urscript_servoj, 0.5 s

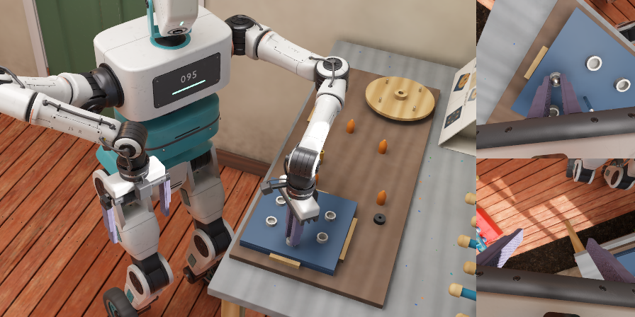R joints -22 128 29 125 120 -72 47, 350 -280 180, 0 0 -100, 0 100 0, 128. L joints 93 15 -99 75 -85 83 -47, 524 55 65, 0 0 -100, -96 27 0, 18. Torso joints 361. Base. Camera 1240 -733 1312, -56 47 -68, 61 79 4
servoj([-0.3837, 2.2369, 0.4977, 2.1853, 2.1004, -1.2504, 0.8198]) # right
rq_move(0) # right
servoj([1.6228, 0.2603, -1.7269, 1.3025, -1.4796, 1.4442, -0.8163]) # left
rq_move(219) # left
set_torso([0.361])
set_base([0.000, 0.000, 0.0000])

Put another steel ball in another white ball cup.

servoj([1.6269, 0.2607, -1.7243, 1.3030, -1.4766, 1.4488, -0.8162]) # left
rq_move(191) # left
set_base([0.000, 0.000, -0.0001])
